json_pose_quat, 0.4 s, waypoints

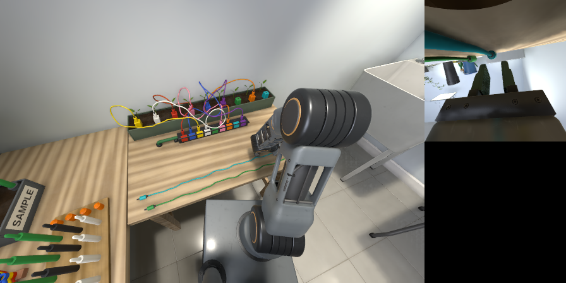R 421 -174 42, 32 -81 -50, 93 36 1, 25. Base. Head 1 53. Camera 14 168 603, 60 1 -80, 2 -100 0
{"arm": {"position": [0.421, -0.174, 0.042], "rotation": [0.414, 0.490, 0.714, -0.281], "gripper": 0.025}, "base": [0.000, 0.000, 0.000], "head": [0.017, 0.924]}

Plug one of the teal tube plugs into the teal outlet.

{"arm": {"position": [0.422, -0.179, 0.021], "rotation": [0.417, 0.484, 0.718, -0.277], "gripper": 0.023}}
